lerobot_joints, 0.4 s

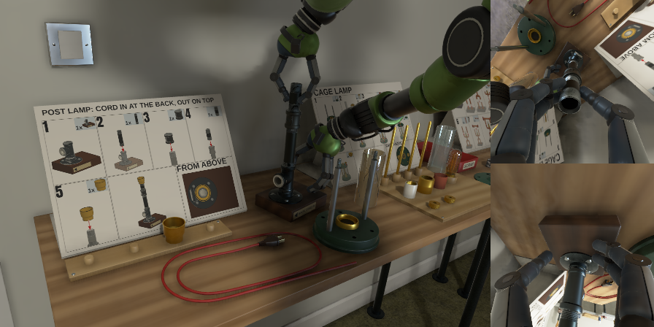R joints 17 20 44 68 -45 110, 612 -242 62, 11 41 -90, -94 -25 -23, 60, tips 0 -39 145, 12 38 146, -12 38 147. L joints -44 46 46 -39 -90 -92, 594 -177 288, -1 -3 -100, 71 71 -3, 17, tips 0 17 145, 12 -17 146, -12 -17 146. Torso joints 842. Base. Camera -97 336 451, 81 -46 -36, -48 -88 5
{"right_j1.pos": 16.6, "right_j2.pos": 20.5, "right_j3.pos": 43.7, "right_j4.pos": 68.5, "right_j5.pos": -44.7, "right_j6.pos": 110.2, "right_grip.pos": 47, "right_thumb_x.pos": 0.0, "right_thumb_y.pos": -38.9, "right_thumb_z.pos": 145.5, "right_index_x.pos": 11.5, "right_index_y.pos": 38.0, "right_index_z.pos": 146.5, "right_middle_x.pos": -11.5, "right_middle_y.pos": 37.9, "right_middle_z.pos": 146.9, "left_j1.pos": -43.6, "left_j2.pos": 46.2, "left_j3.pos": 46.2, "left_j4.pos": -38.6, "left_j5.pos": -90.4, "left_j6.pos": -92.2, "left_grip.pos": 14, "left_thumb_x.pos": 0.0, "left_thumb_y.pos": 17.4, "left_thumb_z.pos": 144.7, "left_index_x.pos": 11.5, "left_index_y.pos": -17.5, "left_index_z.pos": 146.1, "left_middle_x.pos": -11.5, "left_middle_y.pos": -16.6, "left_middle_z.pos": 146.2, "t1.pos": 841.7, "forward.pos": 0.0, "left.pos": 0.0, "turn_left.pos": 0.0}

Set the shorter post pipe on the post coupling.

{"right_j1.pos": 16.9, "right_j2.pos": 20.6, "right_j3.pos": 41.6, "right_j4.pos": 71.1, "right_j5.pos": -44.6, "right_j6.pos": 106.7, "right_grip.pos": 56, "right_thumb_x.pos": 0.0, "right_thumb_y.pos": -38.8, "right_thumb_z.pos": 145.6, "right_index_x.pos": 11.5, "right_index_y.pos": 59.8, "right_index_z.pos": 147.4, "right_middle_x.pos": -11.5, "right_middle_y.pos": 38.3, "right_middle_z.pos": 147.1, "left_j1.pos": -41.1, "left_j2.pos": 36.3, "left_j3.pos": 64.0, "left_j4.pos": -23.6, "left_j5.pos": -69.8, "left_j6.pos": -139.7, "left_grip.pos": 2, "left_thumb_x.pos": 0.0, "left_thumb_y.pos": 9.3, "left_thumb_z.pos": 141.8, "left_index_x.pos": 11.5, "left_index_y.pos": -9.8, "left_index_z.pos": 143.3, "left_middle_x.pos": -11.5, "left_middle_y.pos": -10.5, "left_middle_z.pos": 144.1, "t1.pos": 840.8, "forward.pos": 0.0, "left.pos": 0.0, "turn_left.pos": 0.0}
